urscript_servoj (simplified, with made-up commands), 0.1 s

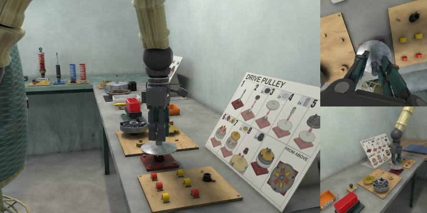R joints 152 20 12 133 -49 -32 91, 540 -219 900, 0 -1 -100, -71 -71 1, 34. Torso joints 561. Camera 122 -948 1186, 49 84 -23, 87 -50 0
servoj([2.6610, 0.3411, 0.2064, 2.3150, -0.8548, -0.5533, 1.5900])
rq_move(178)
set_torso([0.561])

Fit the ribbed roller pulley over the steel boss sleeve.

servoj([2.6725, 0.3469, 0.2097, 2.3149, -0.8471, -0.5664, 1.5835])
